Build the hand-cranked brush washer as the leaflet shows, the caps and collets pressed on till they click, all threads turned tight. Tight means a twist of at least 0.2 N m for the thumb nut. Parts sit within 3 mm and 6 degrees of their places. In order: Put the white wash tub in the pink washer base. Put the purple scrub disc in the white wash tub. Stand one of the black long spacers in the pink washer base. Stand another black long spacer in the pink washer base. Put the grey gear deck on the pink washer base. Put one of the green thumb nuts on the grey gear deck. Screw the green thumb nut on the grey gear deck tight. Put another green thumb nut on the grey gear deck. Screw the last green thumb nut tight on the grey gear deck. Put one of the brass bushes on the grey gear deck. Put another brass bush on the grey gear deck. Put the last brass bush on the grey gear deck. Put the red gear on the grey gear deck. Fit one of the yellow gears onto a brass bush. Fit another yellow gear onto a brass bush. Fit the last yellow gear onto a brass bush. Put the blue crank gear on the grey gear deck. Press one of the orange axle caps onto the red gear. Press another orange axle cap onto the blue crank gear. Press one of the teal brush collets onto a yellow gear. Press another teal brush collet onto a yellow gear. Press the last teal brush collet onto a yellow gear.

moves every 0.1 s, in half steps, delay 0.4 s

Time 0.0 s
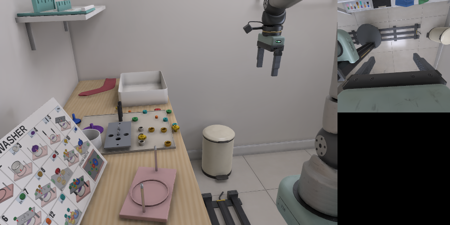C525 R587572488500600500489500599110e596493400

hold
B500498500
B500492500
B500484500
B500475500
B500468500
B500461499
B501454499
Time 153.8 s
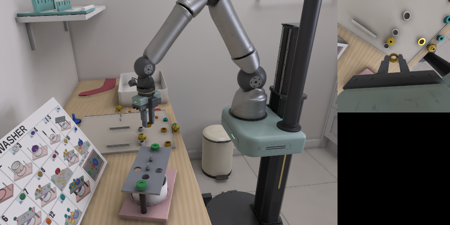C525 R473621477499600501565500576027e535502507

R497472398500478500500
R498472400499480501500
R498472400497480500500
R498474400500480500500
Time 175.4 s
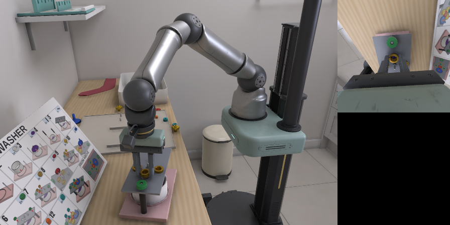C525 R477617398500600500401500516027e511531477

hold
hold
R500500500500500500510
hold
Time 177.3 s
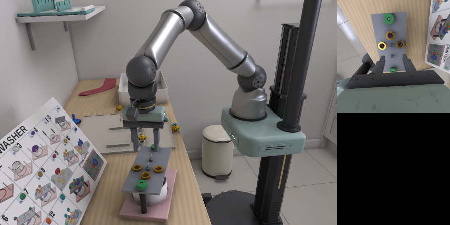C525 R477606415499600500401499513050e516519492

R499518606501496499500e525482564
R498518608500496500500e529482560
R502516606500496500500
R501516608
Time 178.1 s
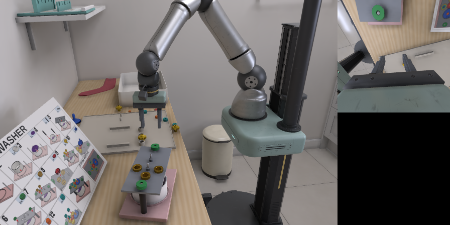C525 R478614463500600500400500506050e528507522

R499516606500496500500e524502550
R501518608500496500500e524502547
R501518608501496501500e523504546
R499518606501496501500
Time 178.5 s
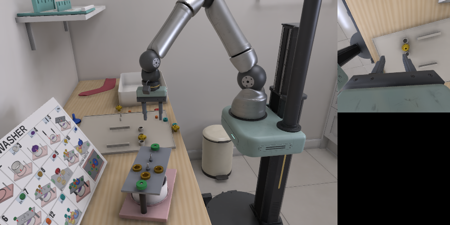C525 R478618487500600500400500503050e535505532

R499518606500496500500
R501516608
R501516608501496499500
R499518606
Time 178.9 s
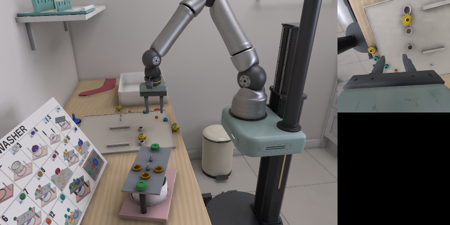C525 R478622512500600500400500500050e541505543

R499520606500496500500
R501520605e516526553
R499524598501496501500e513530551
R500536574
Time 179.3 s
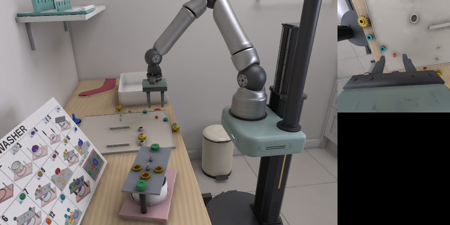C525 R479625536500600500400500497050e545508554

R500544544
R499540521
R500530506
R500516500
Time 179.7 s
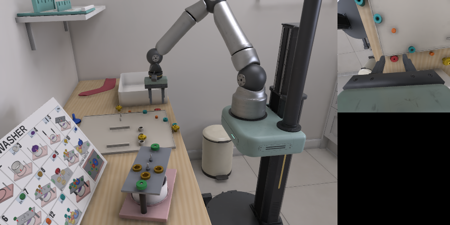C525 R479630559500600500400500494050e548514565

hold
hold
R500510500
R500520500
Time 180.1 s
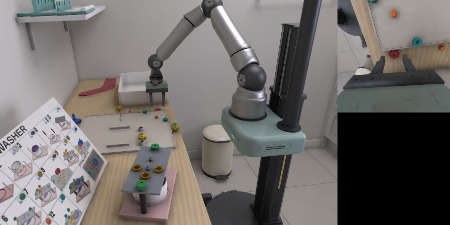C525 R479639565500600500400500494050e546519570

R499522499500498500500
R499518499
R500510500
hold
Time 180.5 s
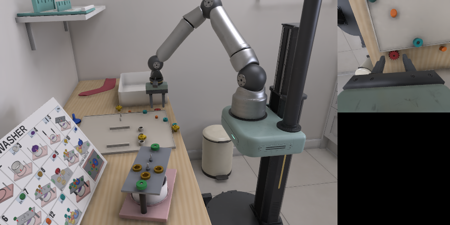C525 R479640565500600500400500494050e545520570

hold
R500500500500500500460
R500500500500500500460
R500500500500500500465
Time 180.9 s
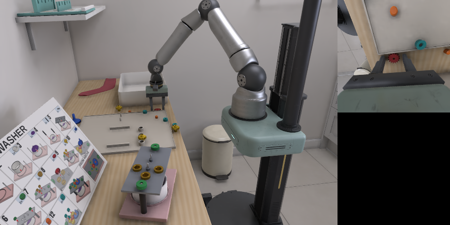C525 R479644565500600500400500493050e543522571

hold
hold
hold
R500474500
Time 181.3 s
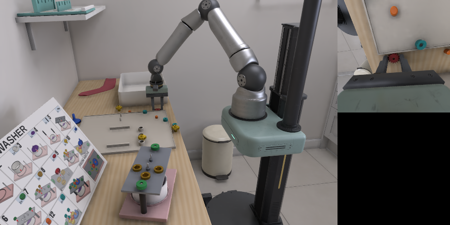C525 R479644565500600500400500493034e543522571

R501448496
R503438473
R501444446
R499458419
R500470404e493474461
R500478401
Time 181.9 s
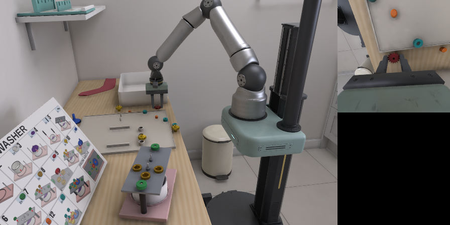C525 R479638564500600500400500493034e546519569

R501480400499502499500
R501480397
R501480400
R499482398
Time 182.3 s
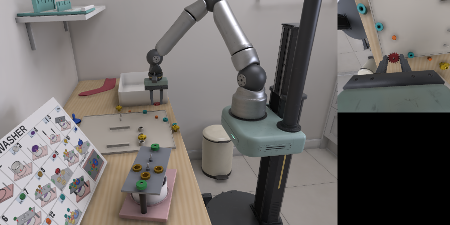C525 R479628548500600501400500493034e547511560

R499482398
R501480400
R501480400e482496461
R499480398500502500500e478500463
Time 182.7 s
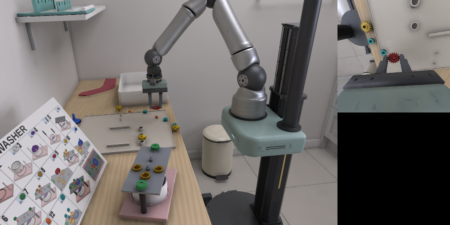C525 R479624525500600500400500494034e543507549

R499482398
R499482398
R502480398
R501480397
